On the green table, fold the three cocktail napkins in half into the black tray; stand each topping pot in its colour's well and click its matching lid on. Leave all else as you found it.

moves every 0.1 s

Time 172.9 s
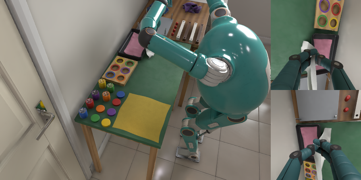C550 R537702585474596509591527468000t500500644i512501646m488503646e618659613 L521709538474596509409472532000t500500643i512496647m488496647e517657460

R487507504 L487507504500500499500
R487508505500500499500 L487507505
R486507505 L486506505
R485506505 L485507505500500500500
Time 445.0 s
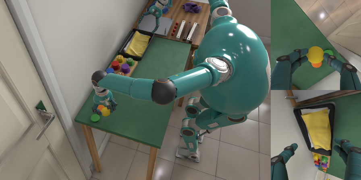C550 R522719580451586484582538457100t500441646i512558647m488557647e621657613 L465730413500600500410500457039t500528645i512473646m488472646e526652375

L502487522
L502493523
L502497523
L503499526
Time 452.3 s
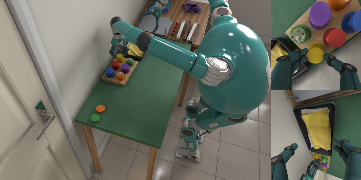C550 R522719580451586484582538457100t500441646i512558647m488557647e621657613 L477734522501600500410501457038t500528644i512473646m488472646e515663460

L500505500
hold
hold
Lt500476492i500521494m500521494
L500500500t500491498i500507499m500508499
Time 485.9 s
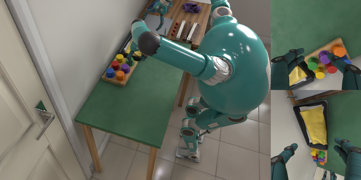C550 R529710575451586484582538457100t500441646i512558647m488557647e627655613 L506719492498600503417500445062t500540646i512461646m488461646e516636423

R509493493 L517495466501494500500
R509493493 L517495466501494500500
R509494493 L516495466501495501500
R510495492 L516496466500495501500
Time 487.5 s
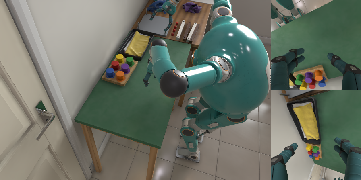C550 R541705566451586484582538457100t500441646i512558647m488557647e635653611 L525716450494600506430500429062t500540646i512461646m488461646e534640374

hold
hold
hold
hold
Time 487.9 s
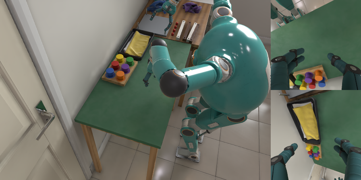C550 R541704566451586484582538457100t500441646i512558647m488557647e635653611 L525716450494600506430500429062t500540646i512461646m488461646e534640374

hold
hold
hold
hold
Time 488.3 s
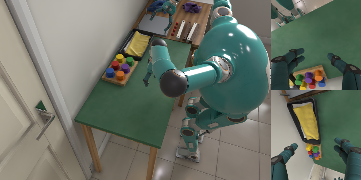C550 R541704566451586484582538457100t500441646i512558647m488557647e635653611 L525716450494600506430500429062t500540646i512461646m488461646e534640374

done
